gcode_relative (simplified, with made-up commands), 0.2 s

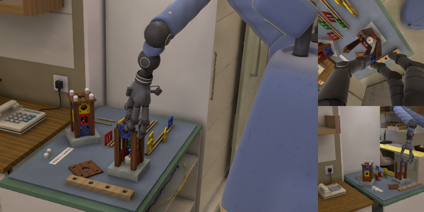R 628 -11 225, 23 7 -97, -85 50 -16, 22, tips 0 -12 176, 15 57 178, -15 8 177. Base. Camera -287 1128 930, 53 -75 -39, -81 -58 4

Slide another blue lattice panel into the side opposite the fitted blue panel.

G91 G1 X0.7 Y-0.9 Z-27.9 A0.0 B0.5 C-1.2 S6.4
